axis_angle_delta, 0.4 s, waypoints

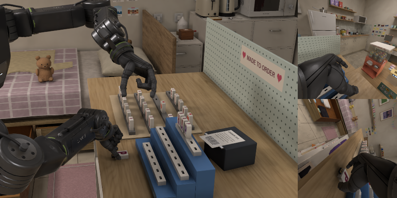R 450 92 20, 48 16 -87, -32 95 0, 28, tips 13 11 104, 13 68 105, 5 37 62, -9 34 56, -18 33 50. L 537 -57 279, 1 -71 -70, -100 0 -2, 38, tips 12 -4 105, 13 -74 106, 5 -36 62, -9 -34 55, -18 -33 50. Base. Camera 650 -930 627, -9 92 -38, 99 10 1

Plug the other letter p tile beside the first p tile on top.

right position: 0.4 0.1 -0.7; rotation: -0.90 -0.43 -0.08 0.2; gripper: 2.7; thumb: 0.0 0.2 0.0; index: 0.0 -0.2 0.0; middle: 0.0 0.0 0.0; ring: 0.0 0.0 -0.1; little: 0.0 0.0 0.0
left position: 0.0 0.0 0.0; gripper: 3.9; thumb: 0.0 0.0 0.0; index: 0.0 0.0 0.0; middle: 0.0 0.0 0.0; ring: 0.0 -0.1 0.0; little: 0.0 0.0 0.0
base: 0.0 0.0 0.0
